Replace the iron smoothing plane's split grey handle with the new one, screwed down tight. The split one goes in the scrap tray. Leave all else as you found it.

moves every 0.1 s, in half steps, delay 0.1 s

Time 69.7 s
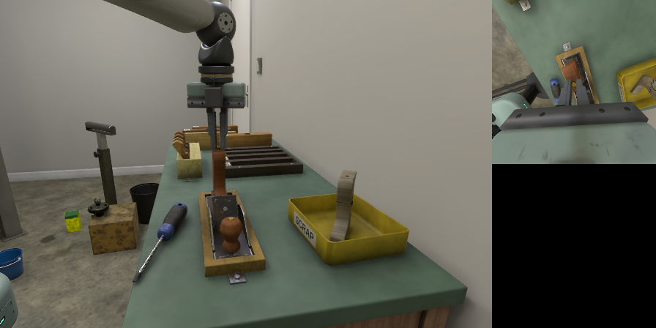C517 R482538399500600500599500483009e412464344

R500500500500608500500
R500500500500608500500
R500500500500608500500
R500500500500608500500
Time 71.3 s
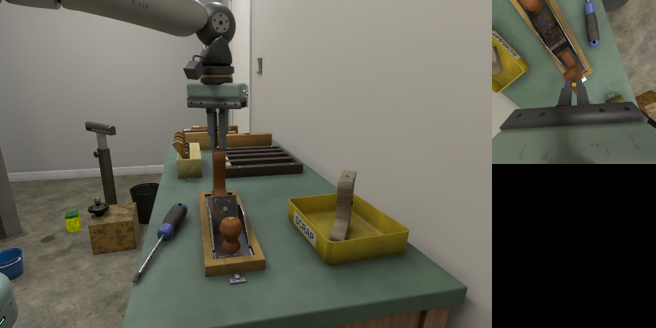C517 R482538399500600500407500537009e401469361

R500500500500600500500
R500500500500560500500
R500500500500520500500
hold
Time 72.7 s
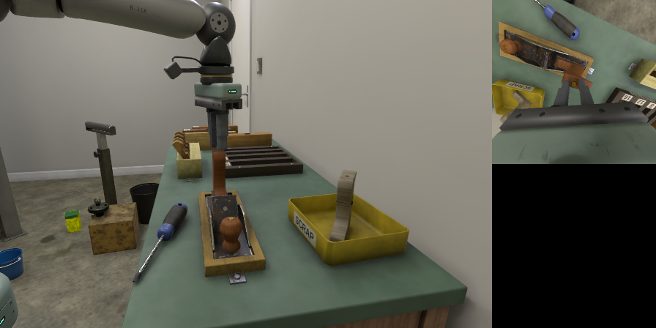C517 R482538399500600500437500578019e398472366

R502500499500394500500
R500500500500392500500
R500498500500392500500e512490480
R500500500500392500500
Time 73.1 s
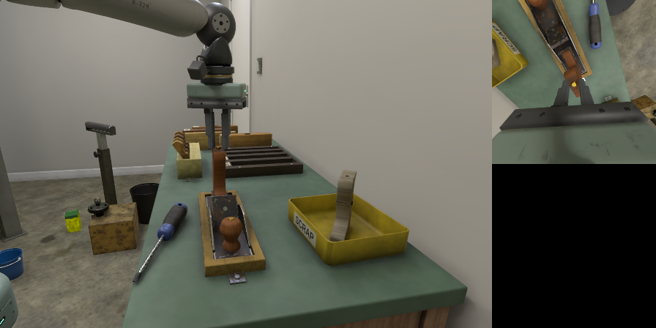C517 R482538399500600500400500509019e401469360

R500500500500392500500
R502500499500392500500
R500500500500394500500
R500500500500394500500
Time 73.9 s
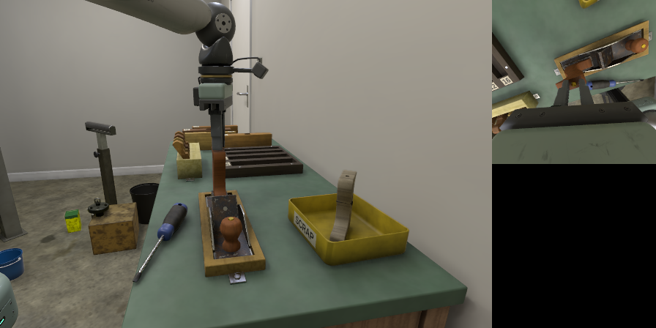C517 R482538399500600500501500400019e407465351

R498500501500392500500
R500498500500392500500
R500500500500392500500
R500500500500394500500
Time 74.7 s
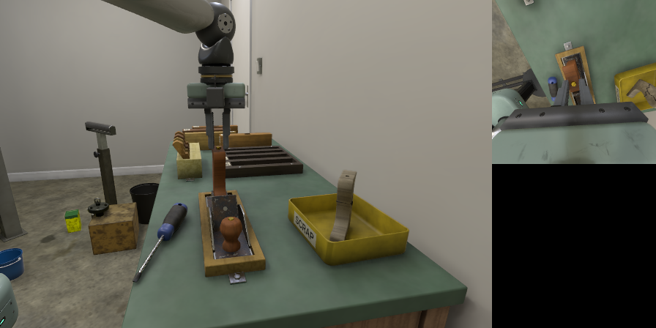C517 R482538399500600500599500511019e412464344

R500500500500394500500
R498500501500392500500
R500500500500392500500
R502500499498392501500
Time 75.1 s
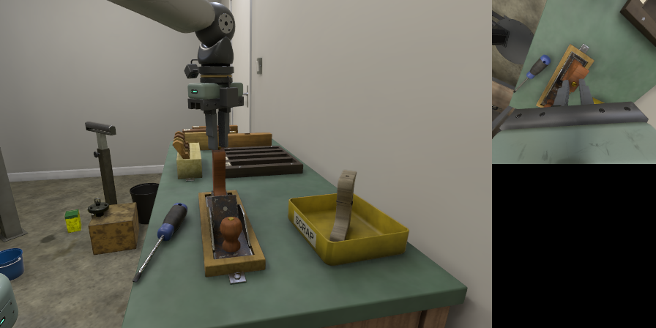C517 R482538399500600500558500581019e414463341

R500500500500392500500
R500500500500400500500e507498492
R500498500500440500500
R498500501500480500500
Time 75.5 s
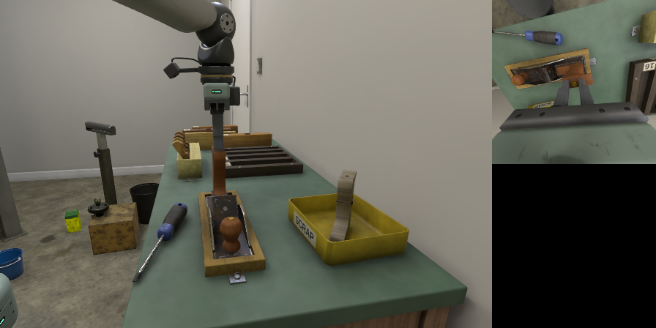C517 R482538399500600500486500599019e417463339

hold
R500500500500500500481
hold
hold
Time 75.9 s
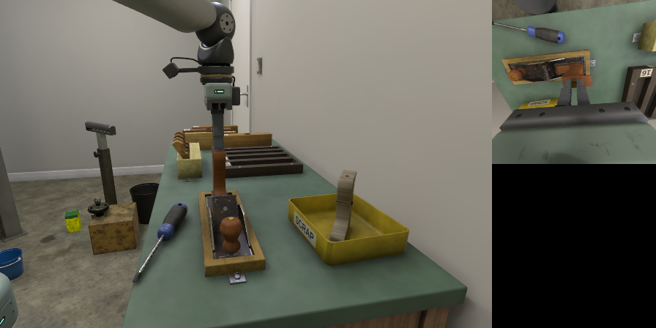C517 R482538399500600500482500598009e417463339

hold
R500500500500508500500
R500500500500546500500
R500500500500588500500
R500500500500606500500
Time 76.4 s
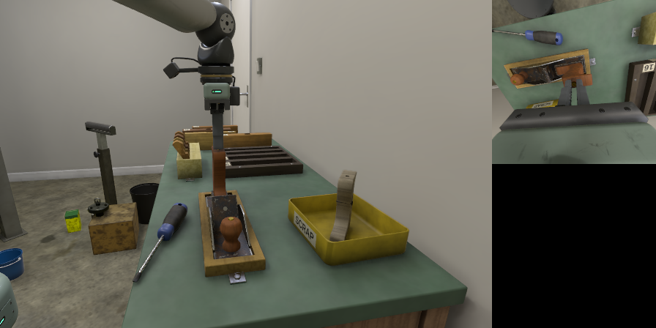C517 R482538399500600500498500600009e416463339

R500500500500608500500
R500500500500608500500
R500500500500608500500
R502500499500608500500e485502517
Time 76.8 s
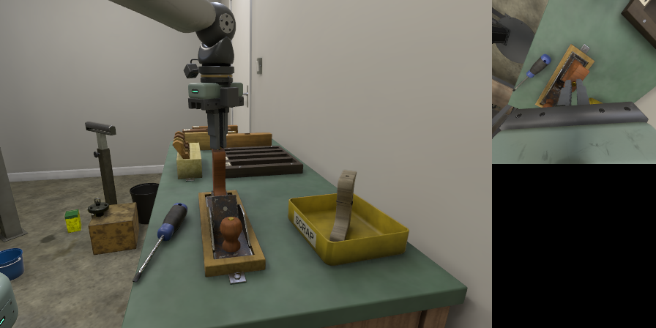C517 R482538399500600500572500569009e414463341

R502500499500606500500
R500500500500608500500
R500500500500608500500
R500500500499608498500
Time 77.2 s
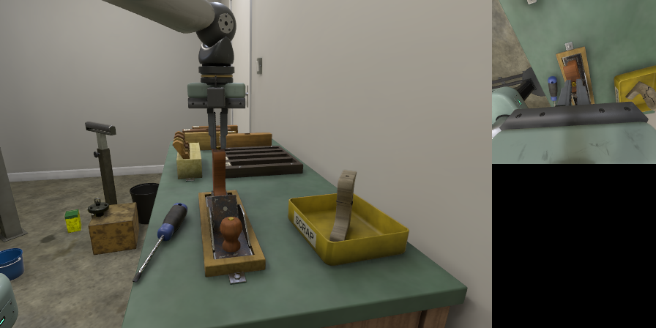C517 R482538399500600500600500493009e412464345

R500500500500608500500
R500500500500608500500
R500500500500608500500e486504521
R500500500500608500500
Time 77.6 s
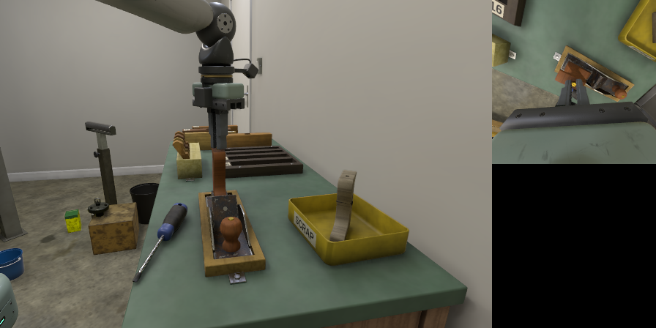C517 R482538399500600500562500421009e409464348

R500500500500608500500
R500500500500608500500
R500500500500608500500
R500500500500608500500
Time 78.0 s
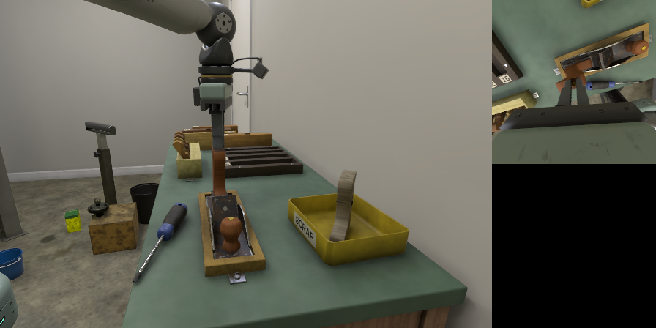C517 R482538399500600500483500401009e406465352

R500500500500606500500e486510524
R500500500500606500500
R500500500500608500500
R500500500500608500500
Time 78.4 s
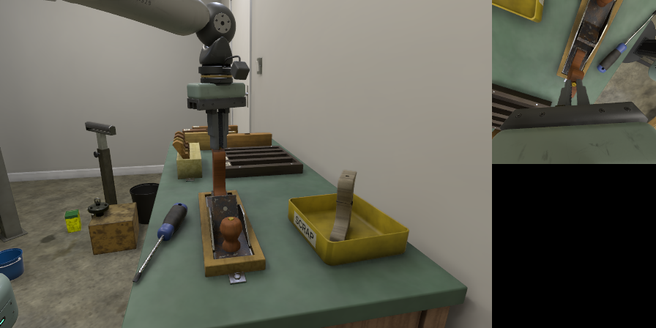C517 R482538399500600500416500446009e403467356

R500500500498608501500
R500500500498608501500
R500500500500608500500e485516530
R500500500500608500500
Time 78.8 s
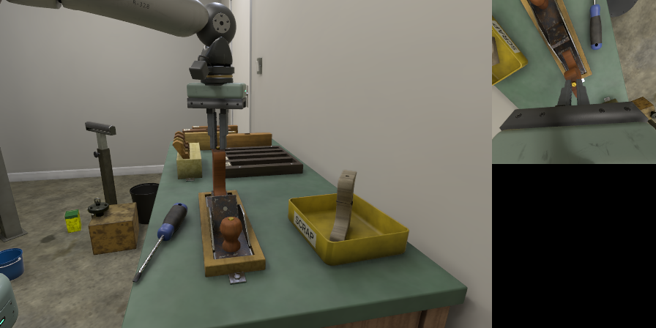C517 R482538399500600500404500526009e401469361

R500500500499600498500
R500500500499560498500
R500500500500520500500
hold
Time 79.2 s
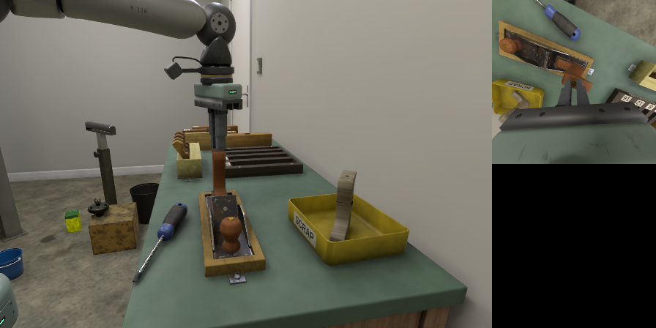C517 R482538399500600500442500581009e398472366

hold
R500500500500500500510
hold
hold
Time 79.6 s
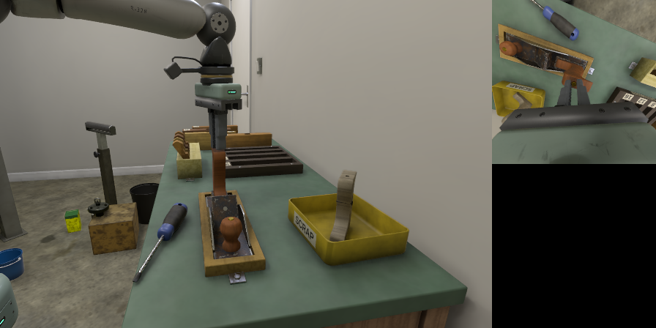C517 R482538399500600500443500582019e398472366

hold
R500500500500474500500
R500500500500430500500
R502500499500402500500
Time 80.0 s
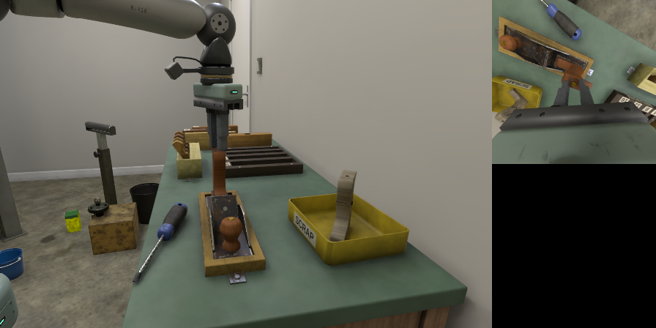C517 R482538399500600500430500572019e399472365

R502500499500394500500
R500500500500392500500
R500500500500392500500e511490481
R500500500500392500500
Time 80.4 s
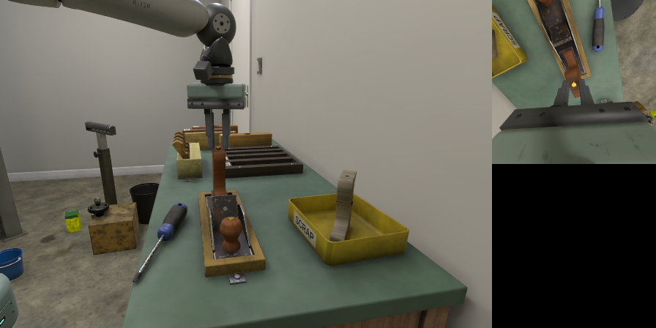C517 R482538399500600500400500498019e402469360

R500500500500392500500
R500500500500392500500
R500500500500392500500
R500500500500392500500
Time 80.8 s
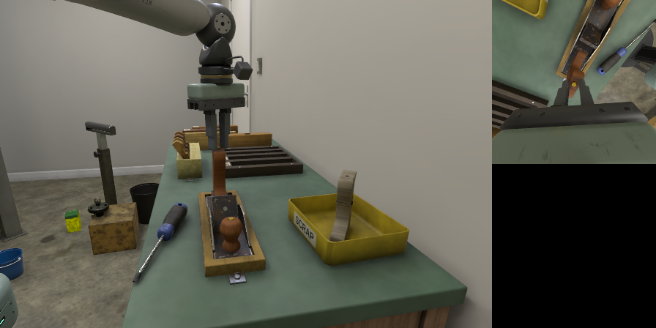C517 R482538399500600500434500424019e404466355

R500498500501394502500
R500500500500394500500e510496487
R500500500500392500500
R498500501498392501500
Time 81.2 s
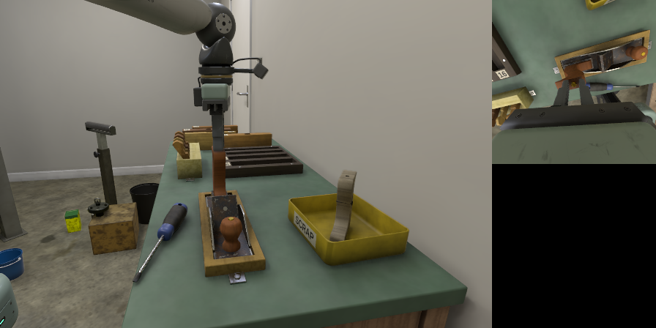C517 R482538399500600500512500401019e407465351

R502500499500392500500
R500500500500392500500
R500500500500392500500
R500500500500392500500
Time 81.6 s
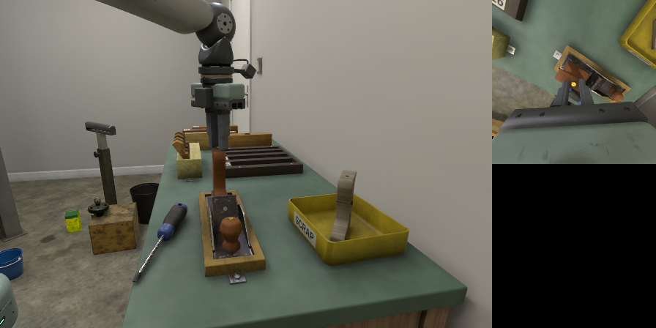C517 R482538399500600500582500442019e410464347

R500500500500392500500e508498491
R500500500500392500500
R500500500500392500500
R500500500500392500500
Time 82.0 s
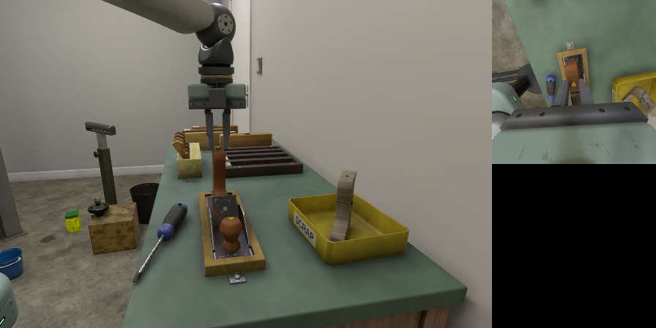C517 R482538399500600500598500522019e412464344

R498500501500392500500
R500500500500392500500
R500500500500394500500
R500500500500394500500e507500492
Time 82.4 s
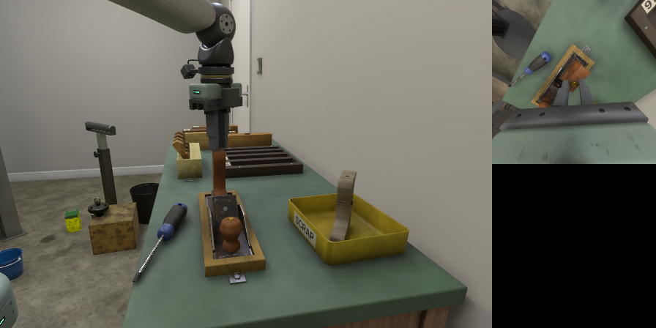C517 R482538399500600500549500587019e415463341

R500500500500392500500
R500500500500416500500
R500500500500462500500
hold
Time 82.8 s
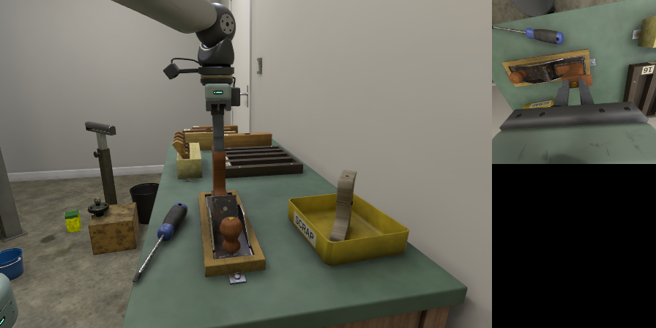C517 R482538399500600500484500599019e417463339

R500500500500500500500
R500500500500500500481
hold
hold
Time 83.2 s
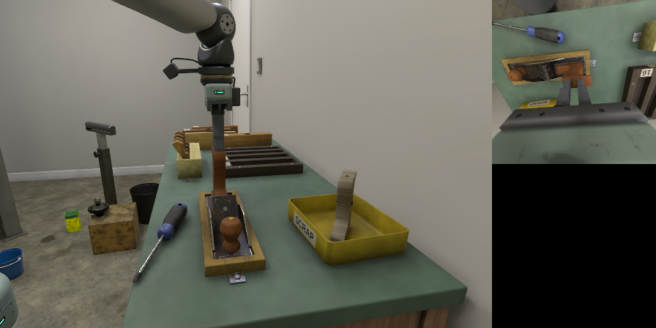C517 R482538399500600500483500598010e417463338

hold
R500500500500526500500
R500500500500570500500
R500500500500598500500
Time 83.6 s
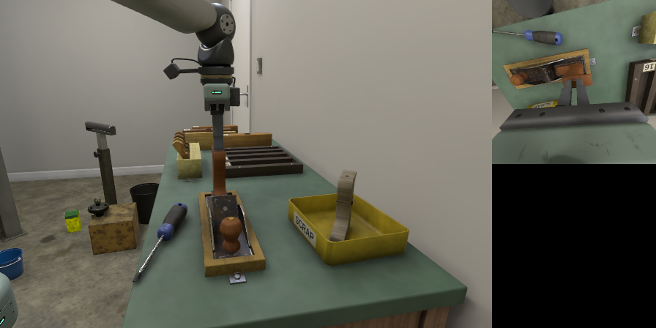C517 R482538399500600500499500600009e417463339

R500500500500606500500
R500500500500608500500
R500500500500608500500
R500500500500608500500e485500517
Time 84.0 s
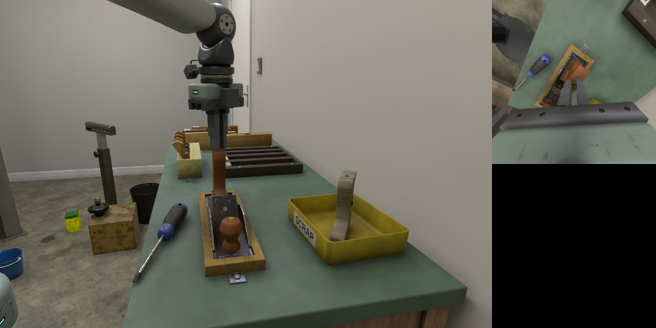C517 R482538399500600500572500569009e415463341

R500500500500608500500
R500500500500608500500
R500500500500608500500
R500500500500608500500
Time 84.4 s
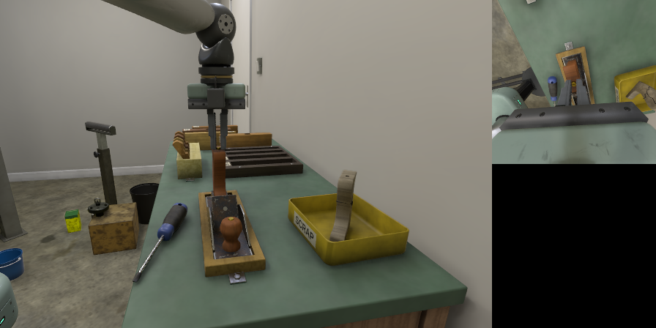C517 R482538399500600500600500493009e412464344

R500500500500608500500
R500500500500608500500
R500500500500606500500e485506520
R500500500500606500500
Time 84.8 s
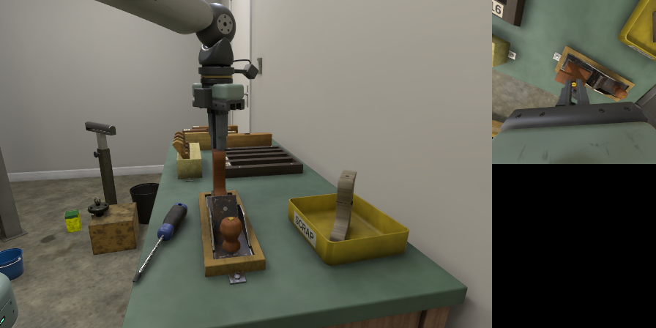C517 R482538399500600500562500421009e410464347

R500500500500608500500
R500500500500608500500
R500500500500608500500
R500500500500608500500
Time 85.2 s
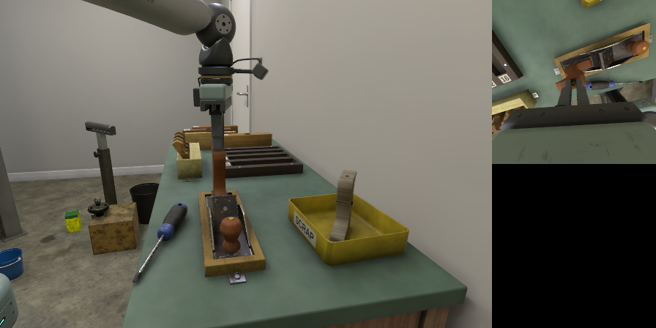C517 R482538399500600500483500401009e407465351

R500500500500608500500e486508524
R500500500500608500500
R500500500500608500500
R500500500500608500500
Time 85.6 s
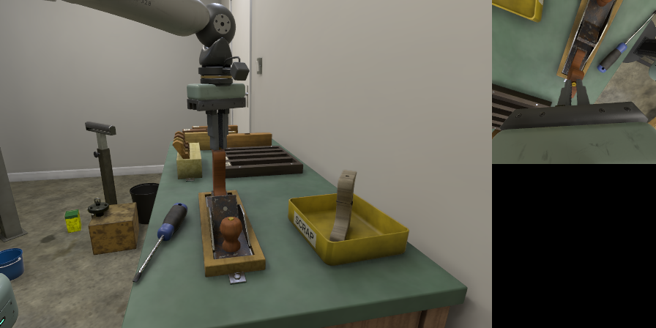C517 R482538399500600500416500446009e404467355

R500500500498608501500
R500500500498608501500
R500500500500608500500e485514530
R500500500500608500500
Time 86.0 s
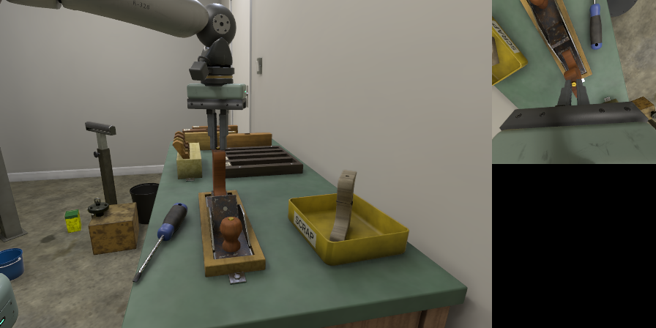C517 R482538399500600500404500527009e401469360

R500500500500608500500
R500500500500582500500
R500500500500538500500
hold
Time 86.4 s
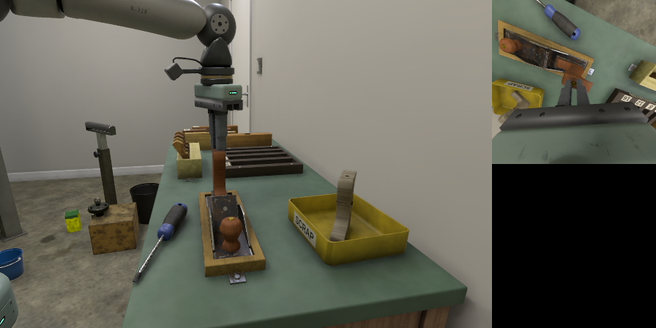C517 R482538399500600500442500581009e398472366

hold
R500500500500500500510
hold
hold
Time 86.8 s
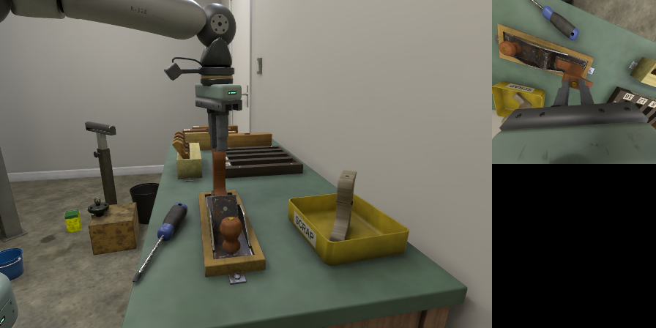C517 R482538399500600500443500582019e398472366

hold
R500500500500492500500
R500500500500454500500
R500500500500412500500
R502500499500396500500
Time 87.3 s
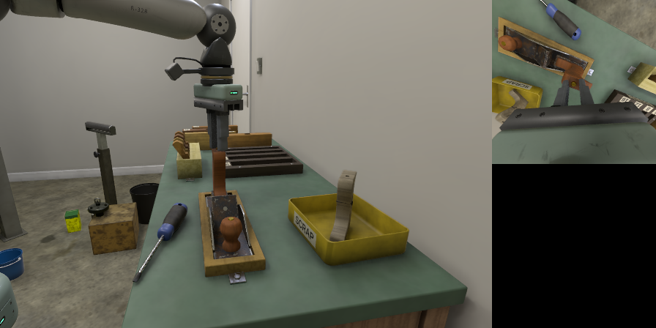C517 R482538399500600500431500572019e399471365

R500500500500394500500
R500498500500394500500e509490480
R500498500500394500500
R500500500500394500500
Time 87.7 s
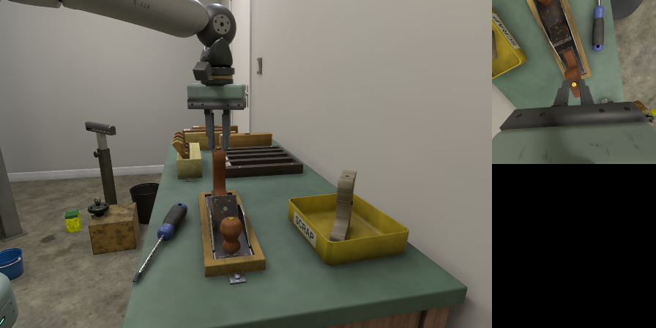C517 R482538399500600500400500499019e402468359

R502500499500394500500
R500500500500394500500
R500500500500394500500
R500500500500394500500
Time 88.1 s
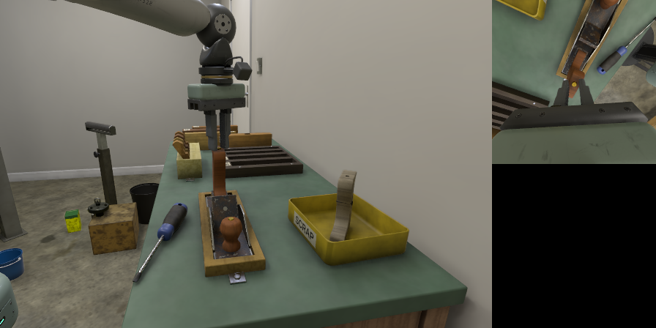C517 R482538399500600500433500426019e405466354

R500500500501394502500e510496487
R499500498500394500500
R498500501500392500500
R500500500500392500500
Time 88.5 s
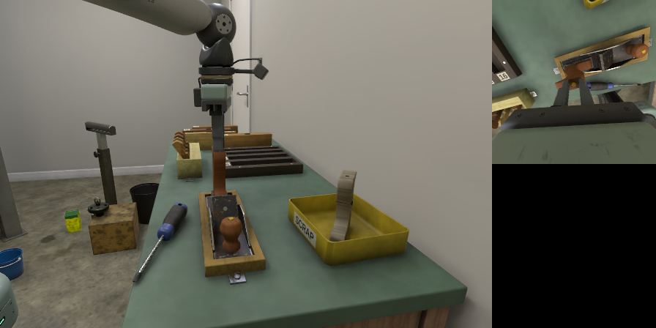C517 R482538399500600500508500400019e407465351

R502500499500394500500
R500500500500394500500
R500500500500394500500
R500500500500394500500
